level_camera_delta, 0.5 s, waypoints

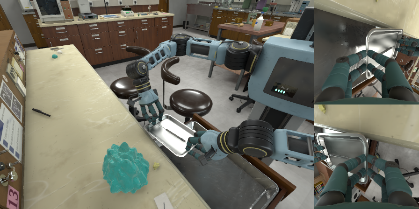R -4 442 483, 33 87 -36, -60 49 63, 0, tips 19 -7 130, 19 5 129, -19 5 129, -19 -7 130. L 129 439 339, -44 76 47, -51 -64 57, 0, tips 19 7 131, 19 -5 130, -19 -5 129, -19 8 131. Camera 1263, 0 60 80, 100 -1 0

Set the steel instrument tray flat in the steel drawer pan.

R593547447499506499500t500523486i500468475m500467474r500536471 L586547439500506499501t500473483i500534473m500532476r500463471
